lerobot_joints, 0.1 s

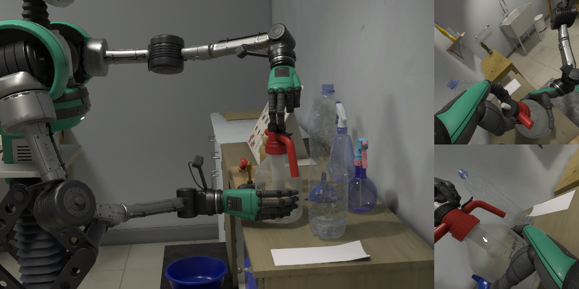R joints 16 19 -48 86 105 52 10, 567 -75 932, 87 49 0, 49 -87 2, 96, tips 15 -15 121, 21 109 122, 5 108 124, -13 107 122, -28 104 102. L joints 89 -2 -70 32 106 -82 -68, 573 -72 1097, 1 -1 -100, 17 99 -1, 37, tips 15 -22 124, 24 -74 126, 7 -73 125, -10 -43 56, -22 -42 51. Torso joints 341. Base. Camera 363 -1371 1331, 5 98 -21, 100 -6 -5
{"right_j1.pos": 15.7, "right_j2.pos": 18.7, "right_j3.pos": -48.5, "right_j4.pos": 85.7, "right_j5.pos": 104.9, "right_j6.pos": 51.8, "right_j7.pos": 10.4, "right_grip.pos": 100, "right_thumb_x.pos": 14.8, "right_thumb_y.pos": -15.2, "right_thumb_z.pos": 120.8, "right_index_x.pos": 20.9, "right_index_y.pos": 108.6, "right_index_z.pos": 121.9, "right_middle_x.pos": 4.5, "right_middle_y.pos": 107.8, "right_middle_z.pos": 123.5, "right_ring_x.pos": -13.1, "right_ring_y.pos": 106.8, "right_ring_z.pos": 122.1, "right_little_x.pos": -27.7, "right_little_y.pos": 103.9, "right_little_z.pos": 102.4, "left_j1.pos": 89.2, "left_j2.pos": -2.4, "left_j3.pos": -70.3, "left_j4.pos": 31.6, "left_j5.pos": 105.9, "left_j6.pos": -82.4, "left_j7.pos": -67.9, "left_grip.pos": 38, "left_thumb_x.pos": 14.9, "left_thumb_y.pos": -22.1, "left_thumb_z.pos": 124.1, "left_index_x.pos": 24.2, "left_index_y.pos": -74.3, "left_index_z.pos": 125.6, "left_middle_x.pos": 6.6, "left_middle_y.pos": -73.0, "left_middle_z.pos": 125.1, "left_ring_x.pos": -9.8, "left_ring_y.pos": -42.7, "left_ring_z.pos": 55.7, "left_little_x.pos": -21.8, "left_little_y.pos": -41.6, "left_little_z.pos": 50.8, "t1.pos": 340.6, "forward.pos": 0.0, "left.pos": 0.0, "turn_left.pos": 0.0}

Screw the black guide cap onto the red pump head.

{"right_j1.pos": 15.6, "right_j2.pos": 18.7, "right_j3.pos": -48.3, "right_j4.pos": 85.9, "right_j5.pos": 105.4, "right_j6.pos": 51.6, "right_j7.pos": 10.4, "right_grip.pos": 97, "right_thumb_x.pos": 15.4, "right_thumb_y.pos": -6.1, "right_thumb_z.pos": 122.6, "right_index_x.pos": 20.2, "right_index_y.pos": 100.8, "right_index_z.pos": 123.9, "right_middle_x.pos": 4.4, "right_middle_y.pos": 105.0, "right_middle_z.pos": 124.3, "right_ring_x.pos": -13.6, "right_ring_y.pos": 101.7, "right_ring_z.pos": 123.6, "right_little_x.pos": -27.8, "right_little_y.pos": 102.5, "right_little_z.pos": 103.7, "left_j1.pos": 89.2, "left_j2.pos": -2.3, "left_j3.pos": -70.2, "left_j4.pos": 31.8, "left_j5.pos": 105.9, "left_j6.pos": -82.4, "left_j7.pos": -67.7, "left_grip.pos": 41, "left_thumb_x.pos": 14.9, "left_thumb_y.pos": -20.1, "left_thumb_z.pos": 124.1, "left_index_x.pos": 24.2, "left_index_y.pos": -76.3, "left_index_z.pos": 125.6, "left_middle_x.pos": 6.6, "left_middle_y.pos": -75.0, "left_middle_z.pos": 125.1, "left_ring_x.pos": -9.9, "left_ring_y.pos": -42.9, "left_ring_z.pos": 55.4, "left_little_x.pos": -21.4, "left_little_y.pos": -41.6, "left_little_z.pos": 50.8, "t1.pos": 340.6, "forward.pos": 0.0, "left.pos": 0.0, "turn_left.pos": 0.0}
